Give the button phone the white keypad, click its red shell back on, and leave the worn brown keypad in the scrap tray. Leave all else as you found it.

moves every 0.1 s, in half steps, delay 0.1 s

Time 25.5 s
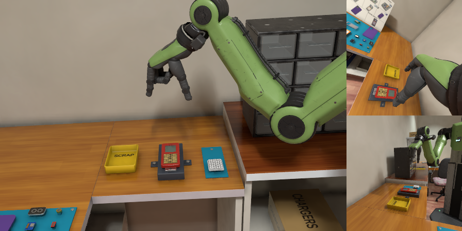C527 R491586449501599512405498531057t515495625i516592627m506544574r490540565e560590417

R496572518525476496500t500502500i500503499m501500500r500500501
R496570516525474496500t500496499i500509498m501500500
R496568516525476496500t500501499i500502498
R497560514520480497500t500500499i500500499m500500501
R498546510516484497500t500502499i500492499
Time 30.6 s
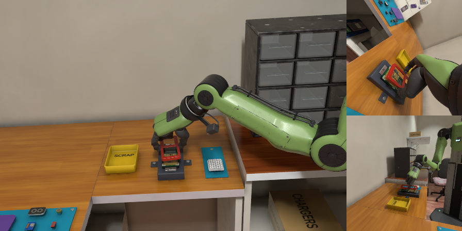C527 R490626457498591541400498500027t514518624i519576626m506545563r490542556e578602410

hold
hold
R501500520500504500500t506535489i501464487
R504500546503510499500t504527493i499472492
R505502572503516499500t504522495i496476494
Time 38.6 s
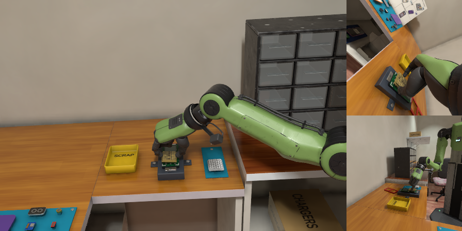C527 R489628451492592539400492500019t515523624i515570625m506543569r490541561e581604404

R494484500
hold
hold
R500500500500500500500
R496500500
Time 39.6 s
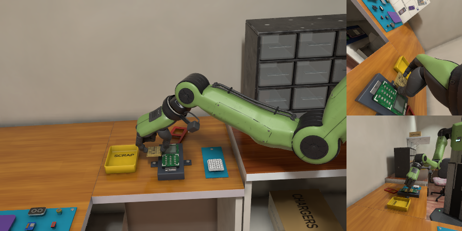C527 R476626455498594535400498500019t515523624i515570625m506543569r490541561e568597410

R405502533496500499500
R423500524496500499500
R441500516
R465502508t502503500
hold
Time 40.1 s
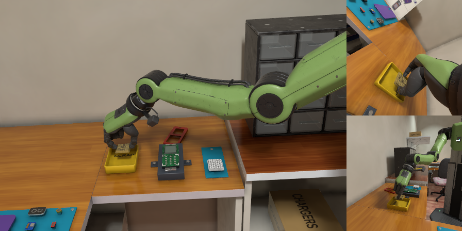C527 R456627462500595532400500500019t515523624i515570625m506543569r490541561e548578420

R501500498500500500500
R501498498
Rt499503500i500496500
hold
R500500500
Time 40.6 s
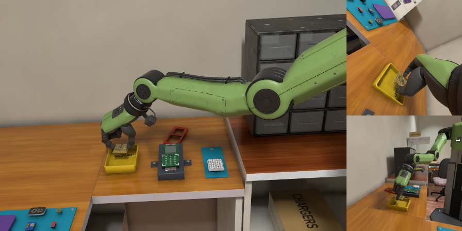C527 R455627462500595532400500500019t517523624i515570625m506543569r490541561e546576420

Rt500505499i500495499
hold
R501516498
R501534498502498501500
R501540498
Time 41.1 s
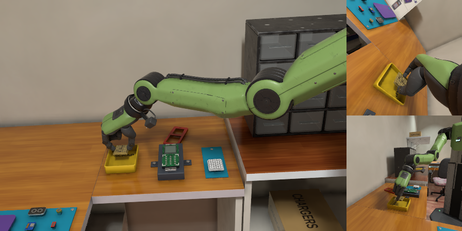C527 R455630462500595532400500500018t516523624i515569626m506543569r490541561e546576420

R500538500
R498524499t500502500i500498500
Rt500499500i500501500
Rt500498500i500502500
Rt500497500i500503500
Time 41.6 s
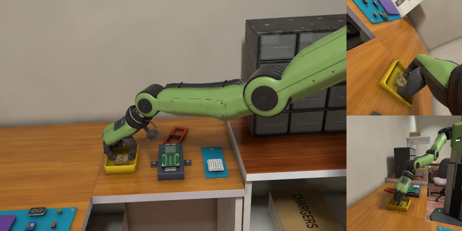C527 R455636462499594533400500499019t516522625i515570626m506543569r490541561e545574421

hold
Rt500499500i500502500m500500502r500500502
Rr500499503
Rm500500502r500499504
Rm500500502
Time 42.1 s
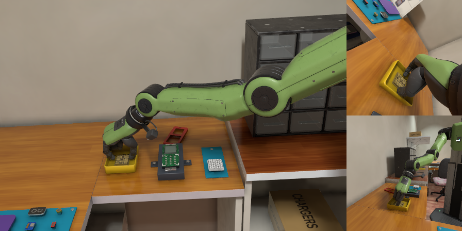C527 R455636462500594533400500499023t516520625i515573626m506543571r490541564e545574421

Rm500500502
Rm500500502
Ri500499500m500500502
hold
R500482500
R502460501i500501500
R518446496
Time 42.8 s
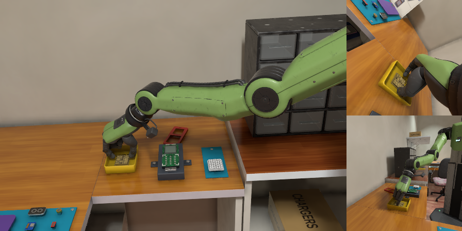C527 R455635462500594533400500499023t515520625i515573626m506543574r490540566e545575420

R540442491i500500499
R565460486503500499500t499498500i500501500
R590482482504500500500t499500500i500500499
R604500479506500500500t500497500i500503500
R608504480508500501500t500499500i500501500
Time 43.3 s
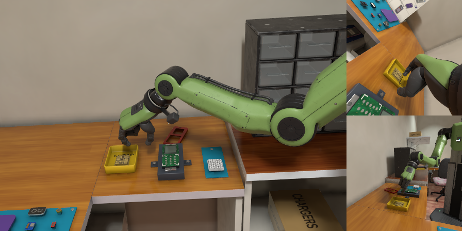C527 R471624458499594535400499499024t515520625i515574625m506543574r490540566e558589415

R608504480508500501500t500496500i500504500
R606506480506500500500t500499500i500501500
R606506480507500498500t500496500i500504500
R608506480509500499500t500499500i500501500
R605504482508500501500t500496500i500504500
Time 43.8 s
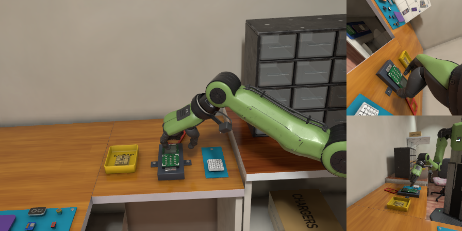C527 R497624453498591541400499499028t515517625i515577625m506543574r490540566e583604407

R601506480508502501500t500499500i500501500
R580514485t500497500i500502500
R550526491503500499500i500501500
R522522498
R509512499
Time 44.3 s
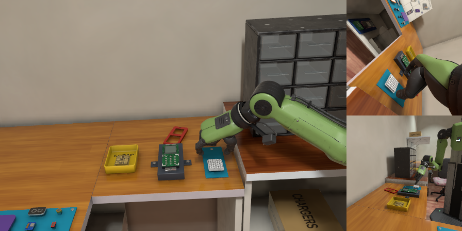C527 R520628448498588547400498500034t515513625i515581625m506543574r490540566e607609401

hold
hold
hold
R500516500
R500532500
R501536498498500499500
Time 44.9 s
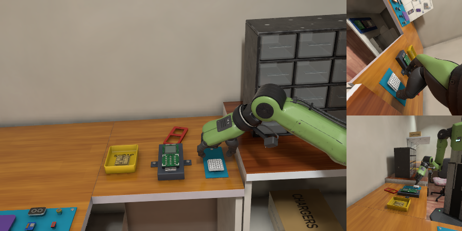C527 R520630448498588547400498500034t515512625i515581625m506543574r490540566e609609401

R501528498
R500516500
hold
R500500500
Rt500504500i500496500
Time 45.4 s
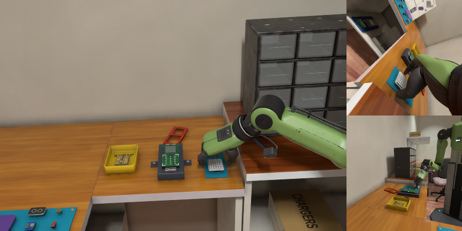C527 R520636448498589546400498500034t515512625i515581625m506543574r490540566e610609400

Rt500505500i500495500
Rt500505500i500495500
Rt500504500i500495500
Rt500504500i500495500
Rt500504500i500495500
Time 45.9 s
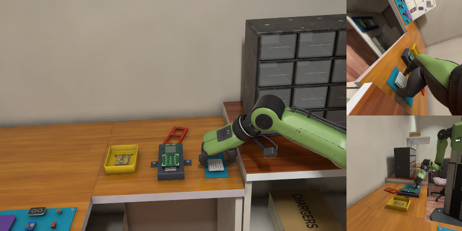C527 R520636448498589546400498500026t515518625i515575625m506543574r490540566e610609400

Rt500504500i500495500
Rt500505500i500495500
Rt500505500i500498500
Rt500503499i500497499m500500499
Rm500500498r500500498
Rt501504499i501494499m500500497r500500497
Rm500500497
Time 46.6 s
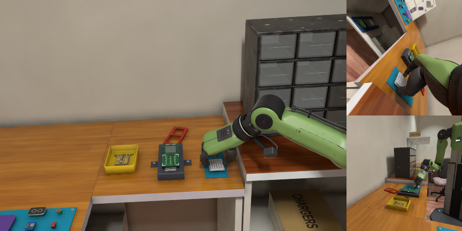C527 R520636448498589546400498500019t515522624i515570625m506543573r490540565e610609400

hold
hold
R500486500
R496468500t501505499m500500499r500501499
R476452502
R454448504496500500500
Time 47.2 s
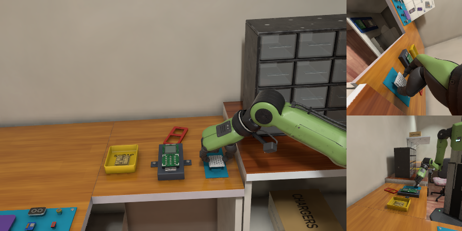C527 R520631448498589546400498500018t515522624i515569625m507543570r490541562e609609400

R424464508492500499500
R404486511489500500500
R395498512489500500500
R402500510489500500500
R430508506
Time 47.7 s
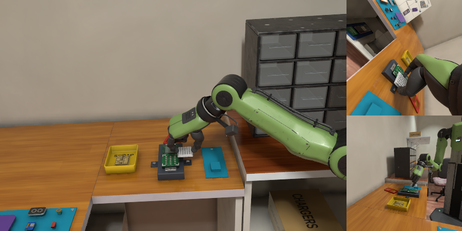C527 R500626450499592540400499500018t515523624i515569625m507543569r490541562e586605405

R461518502496500500500
R484514498
hold
hold
hold
R500512500502500501500
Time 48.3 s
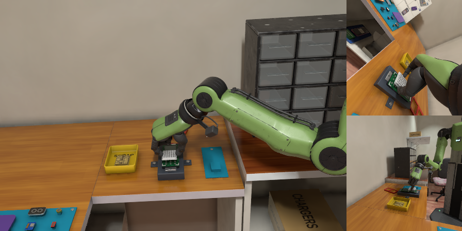C527 R489628451499593536400499500018t515523624i515569625m507543569r490541562e577602407

R500520500502498501500
R502516501
R500506500
R502504501
R504502500
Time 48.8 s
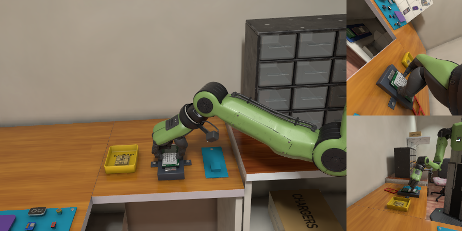C527 R489631451498593537400498499018t515523624i515569625m507543569r490541562e578603406

R504502500500500500500
R504502500
hold
R498502499
R496502499
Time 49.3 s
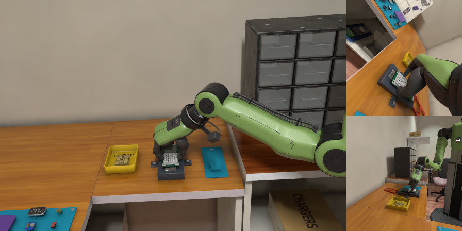C527 R490631451498593537400498499018t515523624i515569625m507543569r490541562e579603406

R497502497498500499500
R500502496
R501502496
R501502498
R498500499
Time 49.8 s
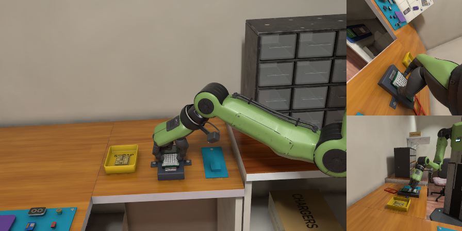C527 R490631450498593537400498499018t515523624i515569625m507543569r490541562e579603406

hold
R499502502t500503500i500497500
Rt500501500i500499500
Rt500499500i500501500
Rt500498500i500502500
Rt500497500i500504500
Rt500495500i500505500
R500500500t500491500i500509500m500500502r500499502
Rt501490500m500500504r500499503
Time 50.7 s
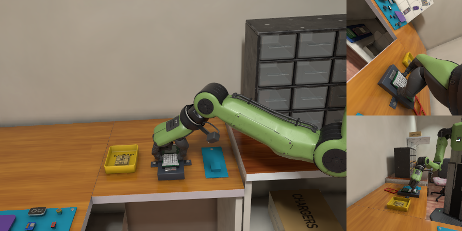C527 R490631451498593537400499499023t515520624i515573625m507543569r490541562e578603406

Rt500495500r500499503
Rt500499500m500500503r500500502
Rt500502500
Rr500500501
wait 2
R501478503
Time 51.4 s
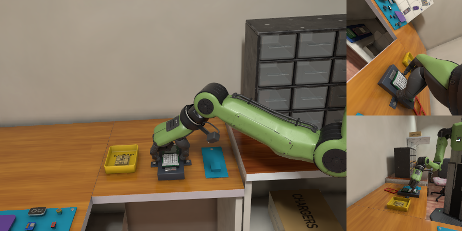C527 R490631451498593537400498499033t515513624i515580625m507543574r490540566e578603406

R501460513502502501500t500499500i500501500
R502466546504510501500
R505486579506516500500t500497500i500502500
R506496598507520498500i500502500
R508498603506520500500t500497500i500503500
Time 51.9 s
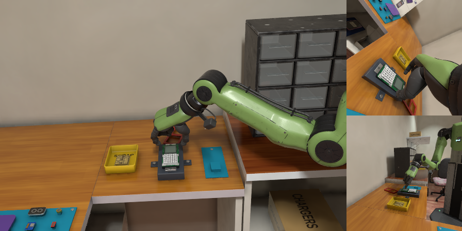C527 R491625463501592540400498507035t515512624i515582625m507543574r490540566e577601413

R508498605506520500500
R508500603504520500500t500498500i500502500
R507510596503518499500
R506522586502516501500i500501500
R505532555500510500500
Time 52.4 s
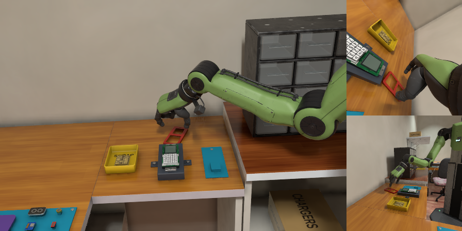C527 R493627489510590542403499525040t515509624i515585625m507543574r490540566e575594429

R502534522
R503522503
hold
hold
R500500500
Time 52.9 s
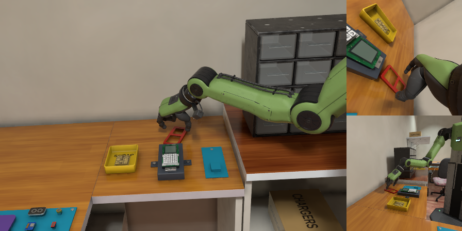C527 R494632494511590542404499528040t515509624i515585625m507543574r490540566e574592432

hold
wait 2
R501512498495504502500
R499524497493508502500
R499528497493506502500
R501526498
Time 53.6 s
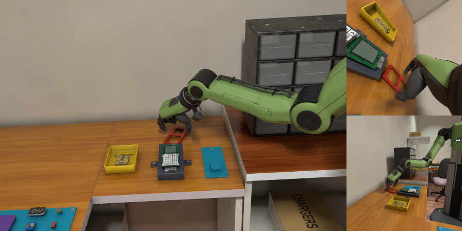C527 R494635494511591539405499531040t515509624i515585625m507543574r490540566e574592432

R501516498
R500506500
hold
Rt501505500i500496500
Rt501506500i500495500
